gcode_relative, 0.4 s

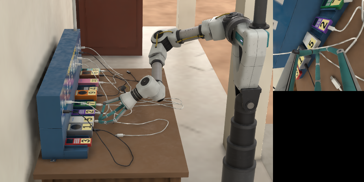R 687 -57 59, 80 -4 -60, -60 3 -80, 2, tips 0 -2 195, 10 1 198, -10 2 198. Base. Camera 664 1859 1052, -7 -91 -40, -100 8 0

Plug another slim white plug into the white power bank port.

G91 G1 X2.9 Y-0.4 Z0.9 A0.0 B0.0 C0.0 S8.5
M100 (index) -1.0 -0.3 -0.8
M100 (middle) 1.1 -0.8 -0.9
